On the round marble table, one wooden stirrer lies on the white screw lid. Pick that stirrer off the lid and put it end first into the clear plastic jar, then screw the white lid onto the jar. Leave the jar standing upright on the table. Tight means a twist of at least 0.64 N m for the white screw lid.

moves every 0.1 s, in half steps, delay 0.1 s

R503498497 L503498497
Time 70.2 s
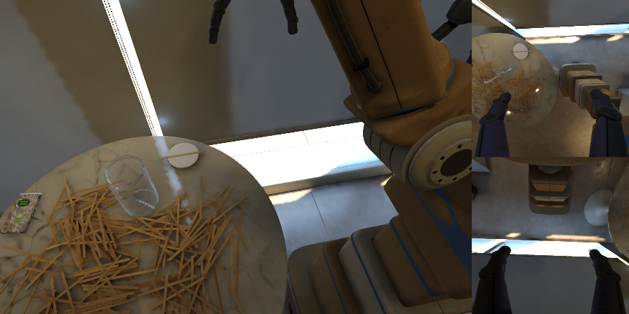C553 R604592379500600500402500481126t500426646i500574647e659512375 L506571374500600500598500519126t500575646i500426647e509504319

hold
hold
L504496498
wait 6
R504500498 L503500497
R504508498e495522509 L503508497e500512506
R503520500e494540513 L504520498e500524506
R503532500e492550512 L503530500e503534505
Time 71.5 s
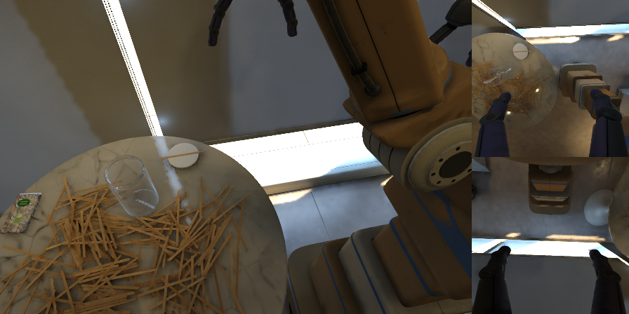C553 R604594379500600500402500481126t500426646i500574647e659514376 L506573374500600500598500519126t500575646i500426647e509504319

R503540497e492554512 L503538500e500540503
R503548497e493560515 L503548497e495546503
R503550497e493560515 L503550497e493548502
R503544497e494554510 L504542498e499544504
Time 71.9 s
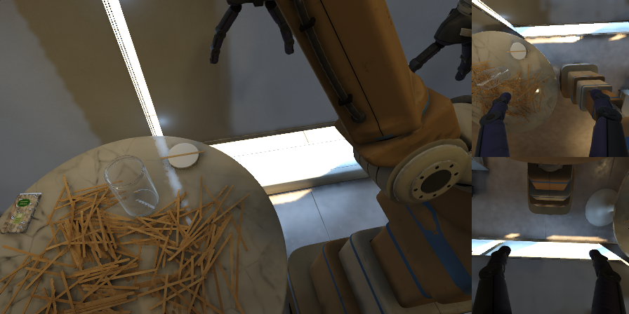C553 R604604379500600500402500481126t500426646i500574647e658526379 L506583374500600500598500519126t500575646i500426647e508513319

R503538497e496548507 L504536498e502540504
R504538498e496550507 L504538498e502540504
R504538498e495548506 L503538497e500540506
R501542498e495548506 L503540497e500542506
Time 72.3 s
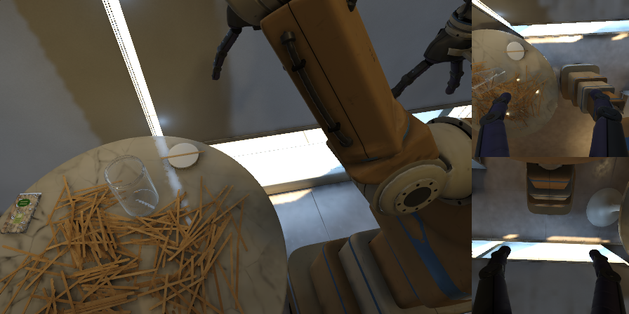C553 R604613379500600500402500481126t500426646i500574647e657537382 L506592375500600500598500519126t500575646i500426647e508522319

R501538498e496544505 L503536497e502540504
R503536497e497542503 L503536497e500540506
R504538498e499542504 L504538498e500540506
R504540498e499542504 L503540500e500540506
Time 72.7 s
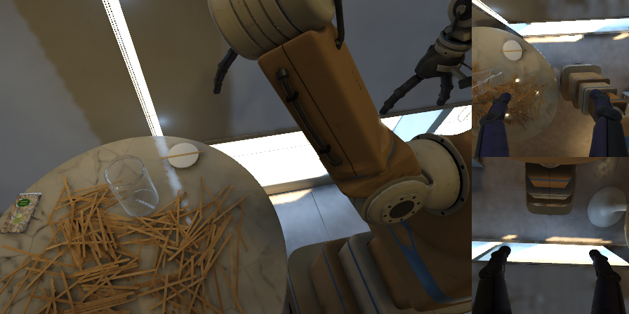C553 R604622379500600500402500481126t500426646i500574647e657547383 L506601375500600500598500519126t500575646i500426647e508531319

R503538497e497542503 L501538498e500540506
R503536497e497540503 L503534497e502540504
R503536497e497540503 L503534497e502538504
R504540498e499542504 L504538498e500540506
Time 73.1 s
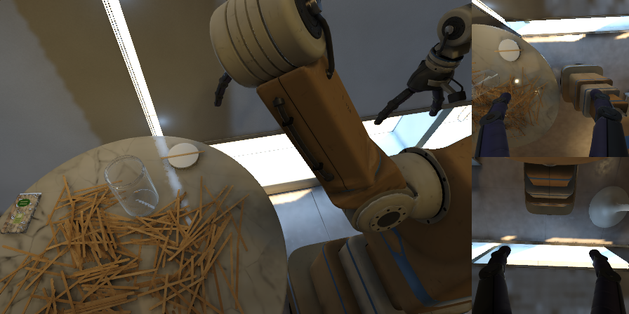C553 R604631379500600500402500481126t500426646i500574647e657556384 L506610375500600500598500519126t500575646i500426647e508540319

R503536500e497540503 L504536498e502538504
R503536500e497540503 L503536497e502540504
R503530497e497536500 L503528497e506536505
R503522497e498530499 L503520497e509530505
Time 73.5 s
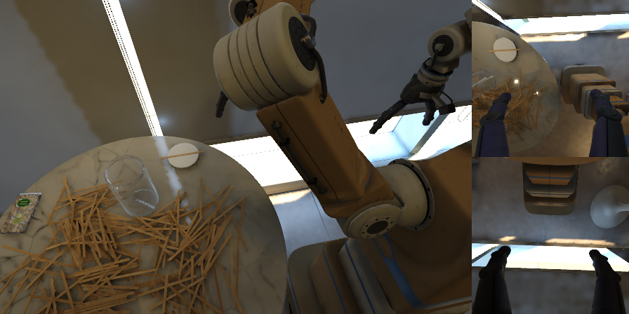C553 R604641379500600500402500481126t500426646i500574647e657567384 L506620375500600500598500519126t500575646i500426647e508550319

R503510497e498516499 L503508497e505516504
hold
R501498498
hold
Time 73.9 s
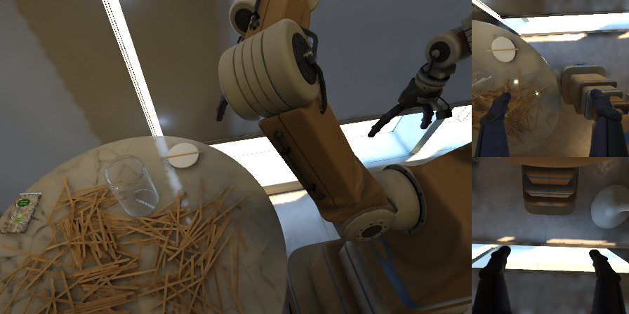C553 R604642379500600500402500481126t500426646i500574647e657569384 L506621374500600500598500519126t500575646i500426647e509552318

hold
hold
L485508505500482500500t500488500i500512500
L467522514500464500500e493510520
L451538521500448500500t500489500i500511500
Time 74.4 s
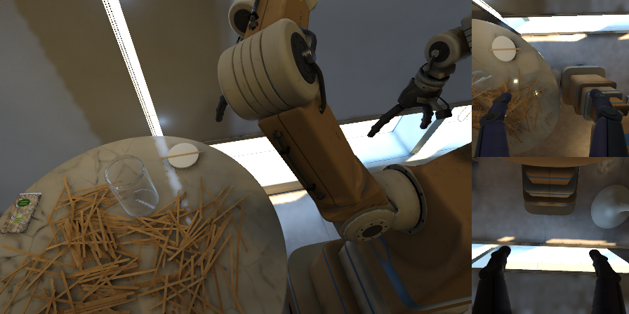C553 R604642379500600500402500481126t500426646i500574647e657569384 L504622376501600500596499528118t500568647i500433647e508553320

L441550526502436501500t500493499i500510499
L437560528502432501500t500494500i500511500
L440566525502432501500t500495500i500511500
L442572524500432503500t500494500i500512499
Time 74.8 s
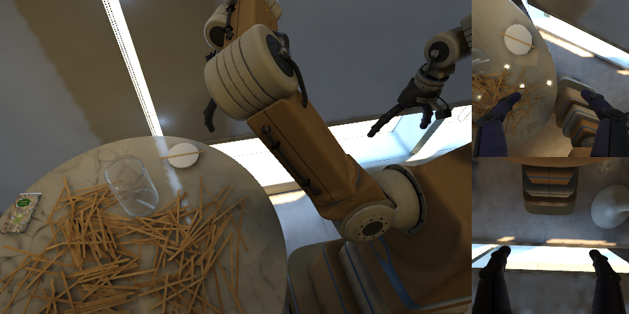C553 R604642379500600500402500481126t500426646i500574647e657569384 L490635381501600500573500568094t500557646i500446647e502561328

L445576524500434503500t500493500i500512495
L451578521502436501500t500492500i500512490
L455580519502436501500t500492500i500513486
L458584519502434501500t500492497i500511489
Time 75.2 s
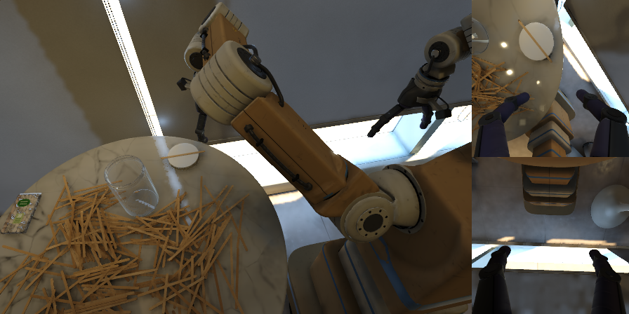C553 R604642379500600500402500481126t500426646i500574647e657569384 L480650386500600499537501593073t500550646i500460642e497569334

L463584516502436501500t500492493i500510493
L472572511502446501500t500492490i500510498
L482556509502458501500t500488487i500512499
L493528505503476503500t500490491i500505500
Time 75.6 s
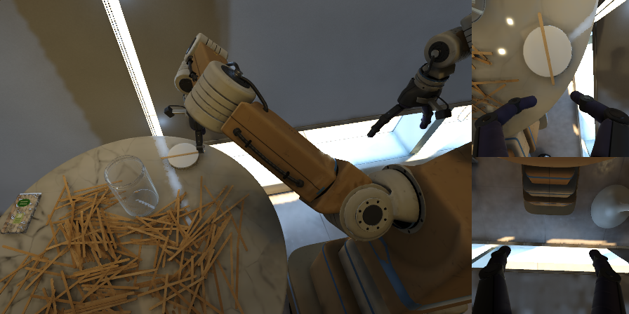C553 R603642379500600500402500481126t500426646i500574647e657569384 L470670390501600499487501599045t500537638i500476631e492583342

L500506500t500492495i500505500
Lt500495498i500503500
Lt500495499
L503496497500500500500t500495500
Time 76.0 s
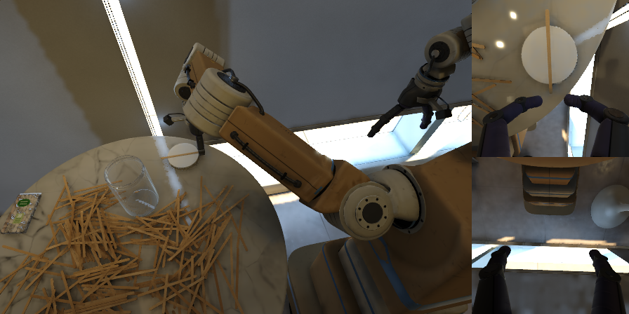C553 R604642379500600500402500481126t500426646i500574647e657569384 L470672391500600500480500598030t500527630i500481631e491584341

Lt500493500
Lt500495500
Lt500496500
Lt500500499i500502499
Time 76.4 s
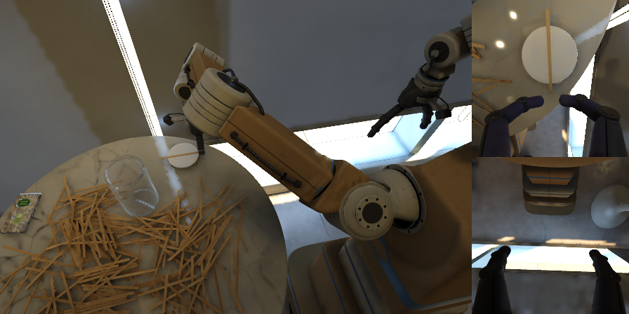C553 R604642379500600500402500481126t500426646i500574647e657569384 L470672390500600500480500598020t500520630i500483631e491584341

Lt500499499i500505498
Li500501500
Lt500497499i500503499
Lt500499501i500497501
hold
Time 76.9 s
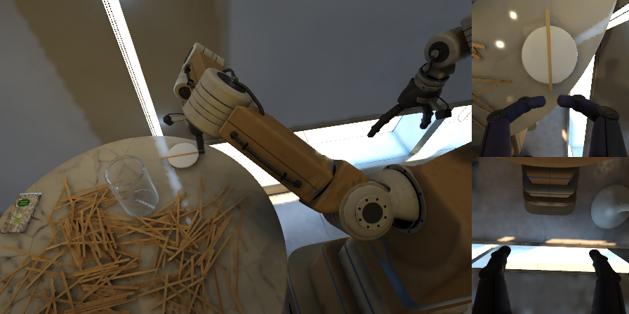C553 R604642379500600500402500481126t500426646i500574647e657569384 L470672390500600500480500598015t500518629i500486629e491584341

Lt500500501
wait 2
L504494498
L505492497
hold
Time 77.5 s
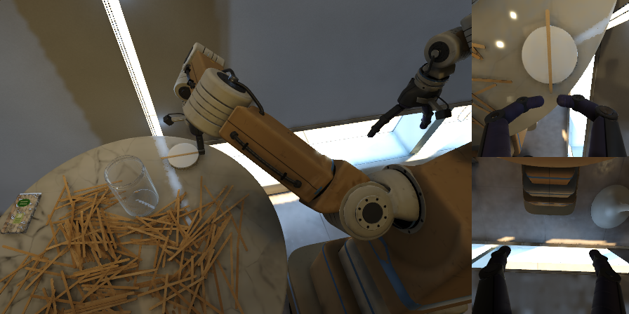C553 R604642379500600500402500481126t500426646i500574647e657569384 L470672391500600500480500598018t500518630i500483630e491584341

hold
hold
L503524500
L503548503e493536515
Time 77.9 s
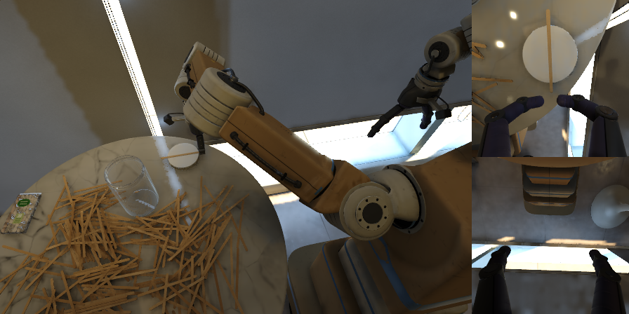C553 R604642379500600500402500481126t500426646i500574647e657569384 L470672391500600500480500598018t500518630i500483630e491584341

L502546501500498500500
L501530498
L504510498
hold
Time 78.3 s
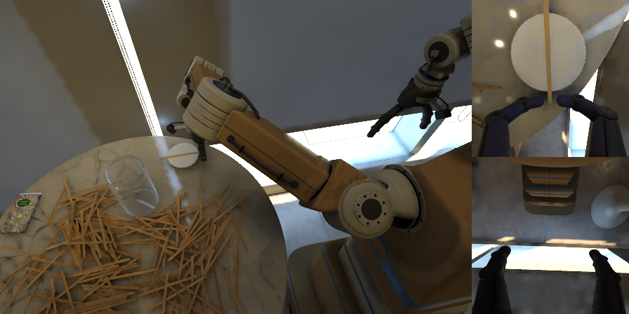C553 R604642379500600500402500481126t500426646i500574647e657569384 L470681391500600500480500598018t500518630i500483630e490590343

L503496497
hold
Lt500494500i500505500
hold
hold
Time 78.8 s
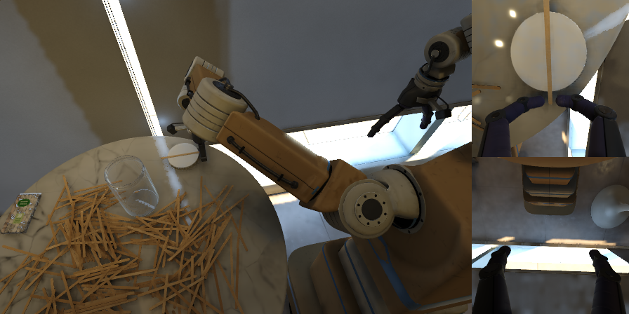C553 R604642379500600500402500481126t500426646i500574647e657569384 L470681391500600500480500598013t500514630i500485630e490590343

Lt500497500i500505500
Lt500497500i500505500
Lt500497500i500505500
Lt500496500i500505500
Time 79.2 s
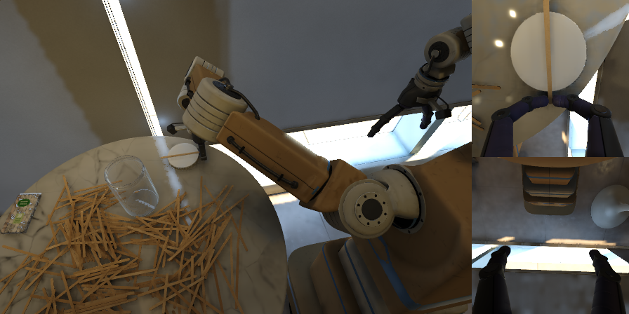C553 R604642379500600500402500481126t500426646i500574647e657569384 L470681391500600500480500598003t500510630i500491630e490590342

Lt500496500i500505500
Lt500500499i500502499
Lt500498497i500505496
hold
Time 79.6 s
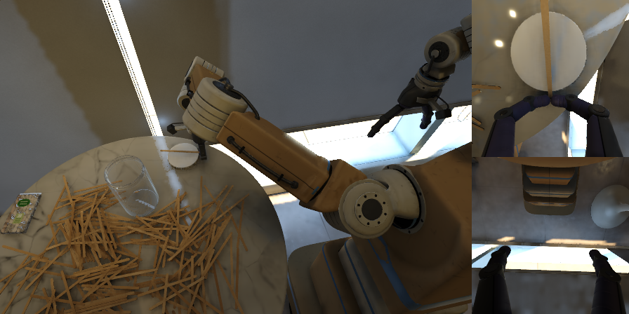C553 R604642379500600500402500481126t500426646i500574647e657569384 L470681391500600500480500598000t500509630i500492631e490590342

Lt500496497i500506496
Lt500496498i500506497
hold
hold
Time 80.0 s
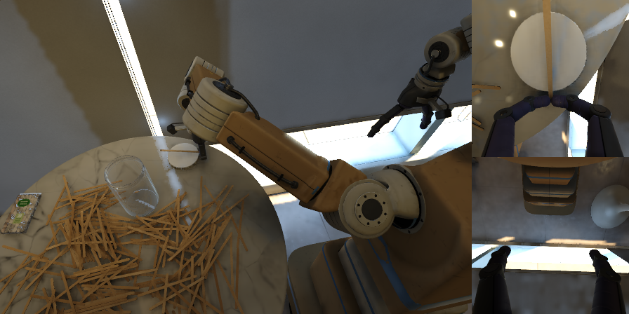C553 R604642379500600500402500481126t500426646i500574647e657569384 L470681391500600500480500598000t500509630i500492631e490590343

hold
hold
L501490498
L501478498
L504458498
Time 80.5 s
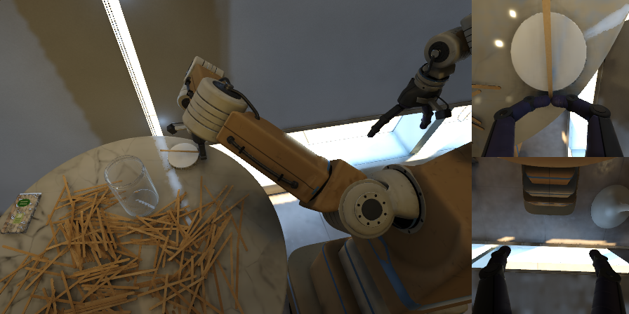C553 R604642379500600500402500481126t500426646i500574647e657569384 L470681391500600500480500598000t500509630i500492631e490589342

L504448498
L503462497
hold
hold
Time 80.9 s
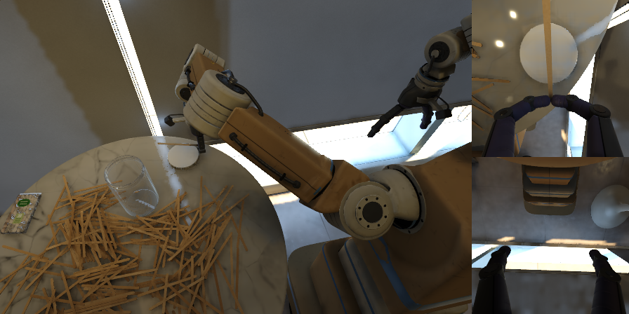C553 R604642379500600500402500481126t500426646i500574647e657569384 L470673391500600500480500598000t500509630i500492631e491585341

hold
L503470497508496497500
L500440494516488493500
L496414489523482491500
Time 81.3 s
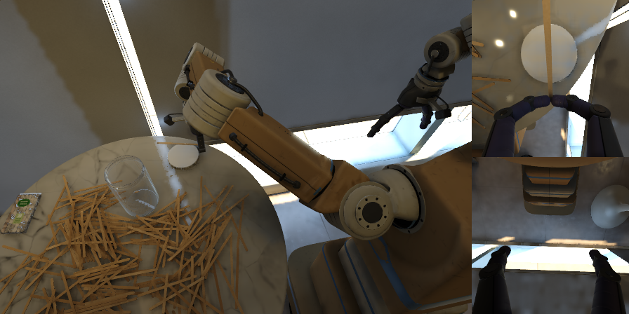C553 R604642380500600500402500481126t500426646i500574647e657569384 L470671391501600502478498598000t500509630i500492631e490584339

L493400486529478488500
L489396482533478483500e485480419
L483396477532476480500e491484421
L478400471532474478500e494490424
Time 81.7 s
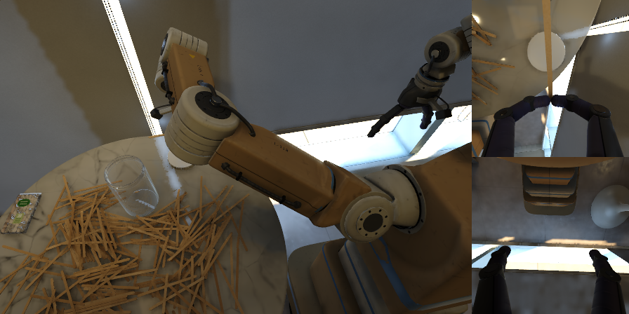C553 R604642379500600500402500481126t500426646i500574647e657569384 L468650389508597524463480591000t500509630i500492631e486579321

L473404467535474475500e495498425
L466408460537474471500e496506431
L460412455539474467500e497514439
L452420448540474463500e498518451
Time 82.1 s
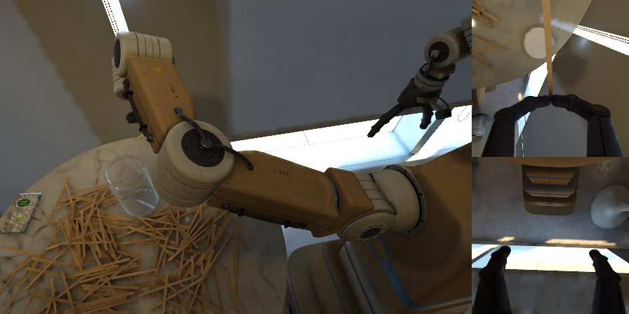C553 R604642379500600500402500481126t500426646i500574647e657569384 L462629383519583552441468574000t500509630i500492631e485579303

L446428443541474458500e494522466
L441438439543476453500e490524487
L440452438544480448500
L437466438544482445500
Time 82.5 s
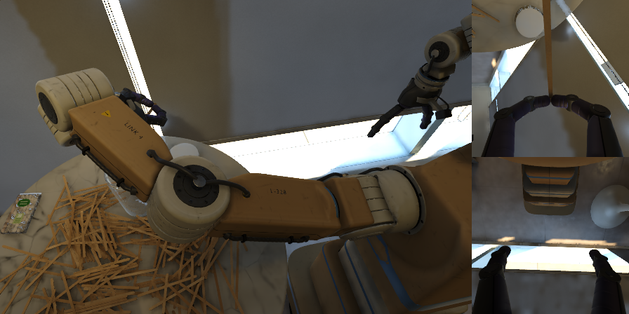C553 R604642379500600500402500481126t500426646i500574647e657569384 L450613372529555578418471550000t500509630i500492631e483583295

L440478441543486447500
L450492447537492453500
L467502461528496464500
L487502478515498479500
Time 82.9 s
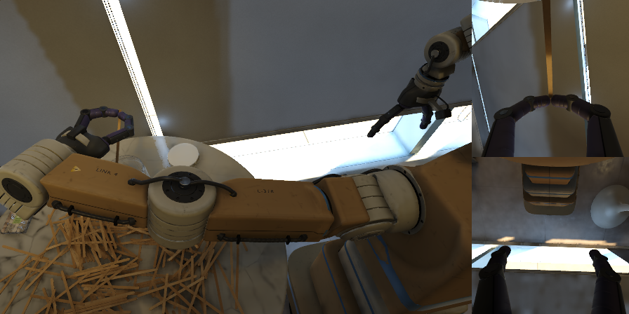C553 R603642379500600500402500481126t500426646i500574647e657569384 L436607359534515593407493535000t500509630i500492631e479594298

hold
hold
hold
L504498498
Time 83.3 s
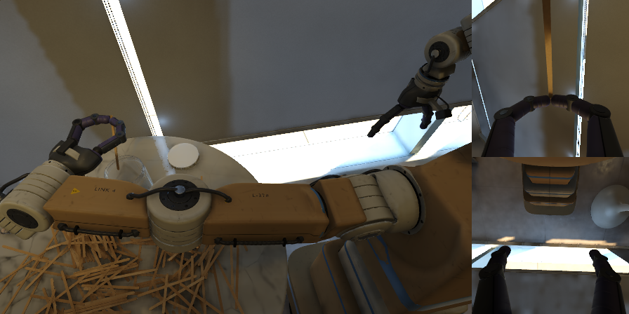C553 R604642379500600500402500481126t500426646i500574647e657569385 L434608357534506594406500534000t500509630i500492631e478599299

hold
L505508497
L507530495
L504554493
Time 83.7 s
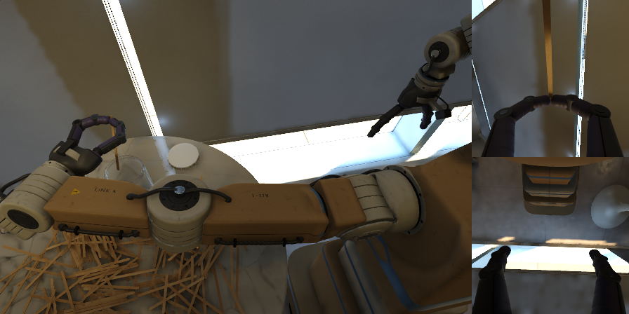C553 R604642379500600500402500481126t500426646i500574647e657569384 L434610357534506594406500534000t500509630i500492631e478601299

L502572488
L500582487
L502586488
L502574491
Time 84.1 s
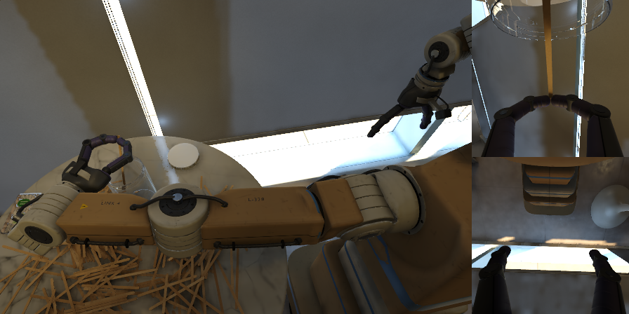C553 R604642379500600500402500481126t500426646i500574647e657569384 L433627355534506594406500534000t500509630i500492631e477612300

L505550494
L505532497
L506522500
L506514500
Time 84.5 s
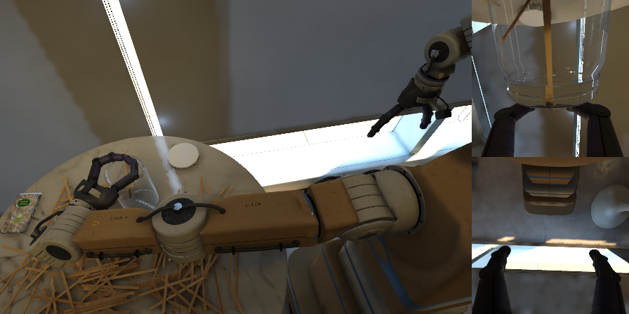C553 R604642379500600500402500481126t500426646i500574647e657569385 L432637354534506594406500534000t500509630i500492631e477617300

hold
hold
hold
hold
L507496498
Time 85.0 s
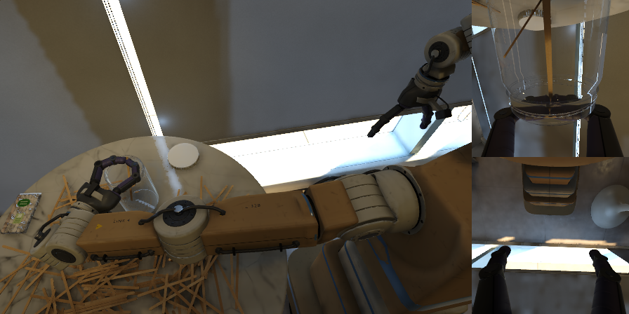C553 R604642379500600500402500481126t500426646i500574647e657569384 L432639354534506594406500534000t500509630i500492631e477619300

L510494498i500507495
hold
hold
hold
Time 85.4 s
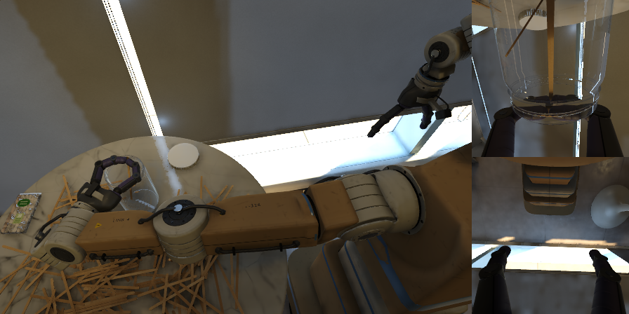C553 R604642379500600500402500481126t500426646i500574647e657569384 L433639354534506594406500534000t500509631i500493630e477618300

Lt500498499i500503499
Lt500500499i500499502
Lt500502499i500495502
Lt500504499i500493502
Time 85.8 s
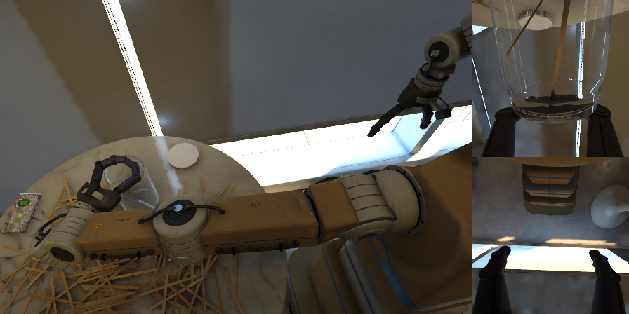C553 R604642379500600500402500481126t500426646i500574647e657569384 L433639354534506594406500534001t500511631i500493630e477618300

Lt500505500i500492501
Lt500503500
Li500497500
hold
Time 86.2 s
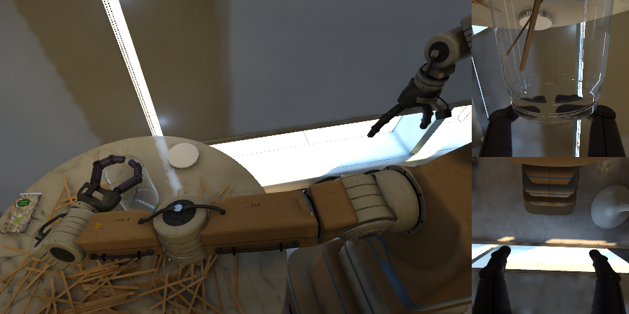C553 R604642379500600500402500481126t500426646i500574647e657569384 L433639354534506594406500534012t500515631i500486631e477618300

hold
hold
L506468500t500511500i500489500
L507440501498500496500t500519503i500477507
L513430509482498482500t500523511i500469516
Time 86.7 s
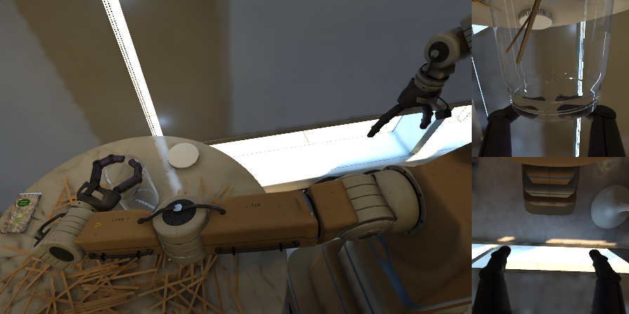C553 R603642379500600500402500481126t500426646i500574647e657569384 L433635354534506594406500534024t500521631i500480631e477614300

R504498498 L520438517465496465500t500531514i500463514
L525454524455494454500t500531511
L527470531449490449500t500523504i500482501
L528482535445486448500
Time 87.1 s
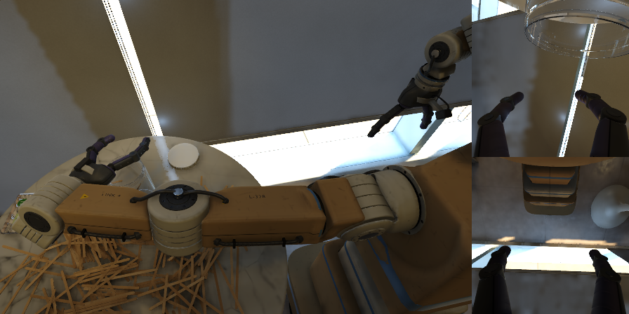C553 R604642379500600500402500481126t500426646i500574647e657569385 L435625358534519592408529528094t500554645i500444647e477603299

L528488535445482450500t500504500
L528494535448478453500
L530500536448474453500e509466536
L530506536447470455500
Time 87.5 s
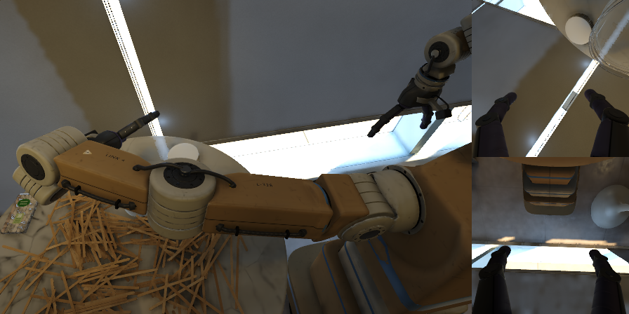C553 R604642379500600500402500481126t500426646i500574647e657569384 L441624366534543584426567496113t500565646i500436646e480591302

L530514539447466457500
L529520537447462460500e508480531
L528526535447460463500e508482528
L528532535449456464500e507486529
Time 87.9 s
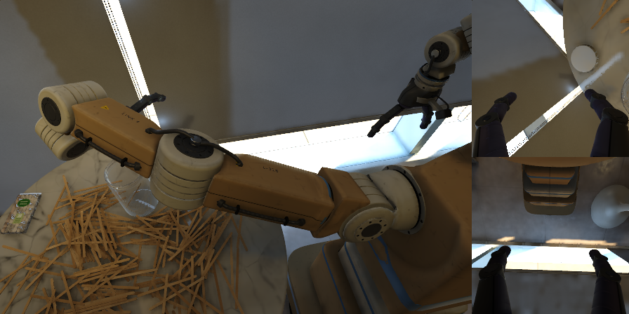C553 R604642379500600500402500481126t500426646i500574647e657569384 L447629375531566568461574445113t500565646i500435646e482584311

L527538533449452467500e506492539
L522546529451448471500e506498545
L521554528450446476500e507504553
L519558524454446479500
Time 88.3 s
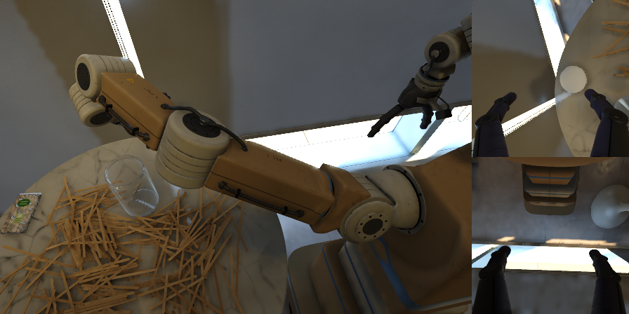C553 R604642379500600500402500481126t500426646i500574647e657569384 L452640382527583549504550414113t500565646i500435646e484583320

L519566521455442482500
L514576517454438487500
L512580513455440491500
L509570508465450494500e513532559
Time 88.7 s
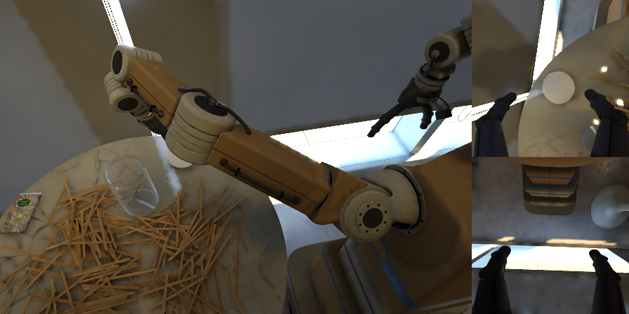C553 R604642379500600500402500481126t500426646i500574647e657569384 L454656386521594528547515413113t500565646i500435646e486588334

L506558502474458496500e512528544
L504530498486476498500e508514525
hold
L504496498
